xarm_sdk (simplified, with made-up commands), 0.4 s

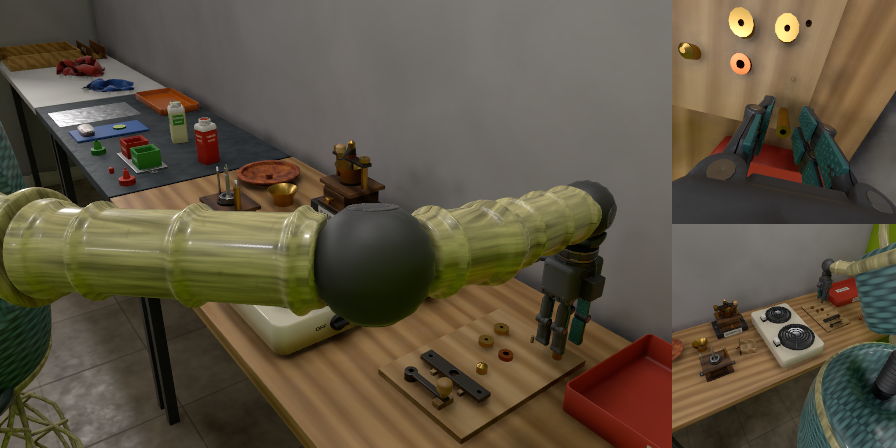R 826 -621 61, 1 0 -100, 99 -11 0, 34. Base. Camera 22 -1004 667, 57 69 -44, 77 -64 -1
arm.set_servo_cartesian([826.2, -620.7, 61.1, 179.7, -0.1, 83.8])
arm.set_gripper_position(260)
base.move(0.0, 0.0, 0.0)

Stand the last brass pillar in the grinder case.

arm.set_servo_cartesian([826.5, -621.5, 61.2, 179.7, -0.1, 83.8])
arm.set_gripper_position(2)
base.move(0.1, 0.0, 0.0)
